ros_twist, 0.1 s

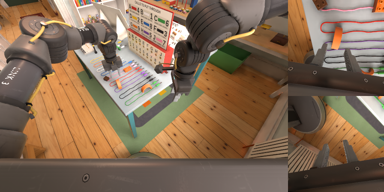R 400 -135 233, 0 0 -100, 100 0 0, 36. L 657 191 103, 0 0 -100, 42 -91 0, 43. Base. Head 0 55. Camera 122 0 623, 57 0 -82, 0 -100 0

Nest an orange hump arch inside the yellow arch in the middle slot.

right_twist: {linear: {x: 0.000, y: 0.000, z: 0.000}, angular: {x: 0.00, y: 0.00, z: 0.00}}
right_gripper: {position: 0.036}
left_twist: {linear: {x: 0.001, y: -0.005, z: -0.070}, angular: {x: 0.00, y: 0.00, z: 0.00}}
left_gripper: {position: 0.043}
cmd_vel: {linear: {x: 0.000, y: 0.000}, angular: {z: 0.00}}
head: {pan: 0.00, tilt: 0.00}
